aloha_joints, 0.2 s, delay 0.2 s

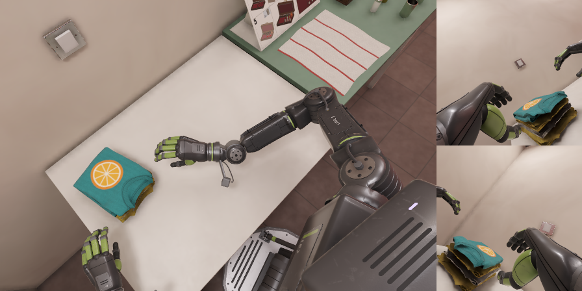R joints 44 52 -78 106 108 32 -46, 540 -105 135, 70 47 -53, 48 24 84, 54, tips 15 12 124, 21 81 126, 4 81 125, -13 82 121, -28 84 109. L joints 6 25 -4 98 105 -30 -71, 546 173 133, 65 -54 -53, -45 29 -84, 54, tips 15 -13 125, 21 -82 126, 4 -81 125, -13 -82 121, -27 -84 109. Torso joints 433. Base. Camera 207 69 942, 24 -34 -91, -86 -50 -4
[0.110, 0.432, -0.078, 1.716, 1.824, -0.530, -1.242, 0.56, 0.015, -0.013, 0.125, 0.021, -0.082, 0.126, 0.004, -0.081, 0.125, -0.013, -0.082, 0.121, -0.027, -0.084, 0.109, 0.771, 0.904, -1.367, 1.848, 1.878, 0.556, -0.799, 0.56, 0.015, 0.012, 0.124, 0.021, 0.081, 0.126, 0.004, 0.081, 0.125, -0.013, 0.082, 0.121, -0.028, 0.084, 0.109, 0.433, 0.000, 0.000, 0.000]

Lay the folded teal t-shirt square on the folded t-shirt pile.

[0.056, 0.483, -0.064, 1.813, 1.801, -0.501, -1.163, 0.70, 0.015, -0.005, 0.125, 0.021, -0.089, 0.126, 0.004, -0.088, 0.125, -0.013, -0.089, 0.121, -0.027, -0.089, 0.109, 0.765, 0.963, -1.366, 1.949, 1.944, 0.575, -0.868, 0.70, 0.015, 0.005, 0.124, 0.021, 0.088, 0.126, 0.004, 0.088, 0.125, -0.013, 0.089, 0.122, -0.028, 0.091, 0.109, 0.433, 0.000, 0.000, 0.000]
